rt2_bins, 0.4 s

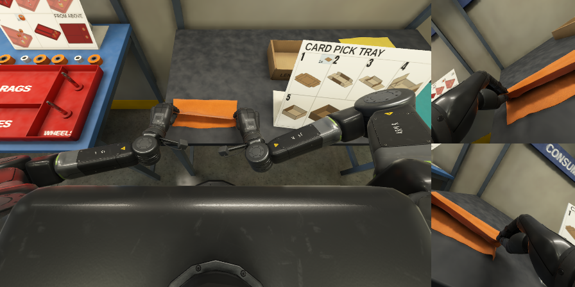R 393 -85 42, 57 12 -81, 82 2 58, 0, tips 15 53 121, 23 53 127, 4 50 126, -13 47 122, -27 49 109. L 414 163 42, 57 -12 -81, -82 3 -58, 0, tips 17 -48 123, 23 -55 127, 5 -50 126, -13 -47 122, -28 -49 110. Base. Head 0 66. Camera 59 1 573, 39 0 -92, 0 -100 0

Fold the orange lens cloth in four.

0 119 130 116 127 129 130 255 128 128 128 128 128 128 128 128 128 128 128 128 128 128 128 122 128 116 126 128 128 255 128 128 128 128 128 128 128 128 128 128 128 128 128 128 128 128 128 128 128 128
